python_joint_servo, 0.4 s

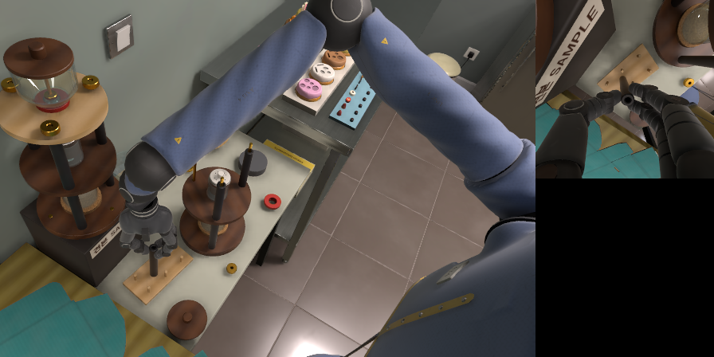R joints 113 -8 -122 90 -57 25 -43, 703 225 891, -3 -4 -100, -64 -76 5, 9, tips 0 -16 176, 15 15 178, -15 16 178. Torso joints 649. Camera 298 517 1816, 29 -56 -77, -75 -64 18
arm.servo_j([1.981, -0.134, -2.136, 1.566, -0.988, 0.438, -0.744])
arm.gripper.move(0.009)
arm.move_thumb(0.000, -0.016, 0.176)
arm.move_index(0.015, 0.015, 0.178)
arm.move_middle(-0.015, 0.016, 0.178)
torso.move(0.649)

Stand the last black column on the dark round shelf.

arm.servo_j([2.023, -0.127, -2.121, 1.574, -0.996, 0.476, -0.743])
arm.gripper.move(0.000)
arm.move_thumb(0.000, -0.011, 0.175)
arm.move_index(0.015, 0.011, 0.177)
arm.move_middle(-0.015, 0.012, 0.177)
torso.move(0.648)
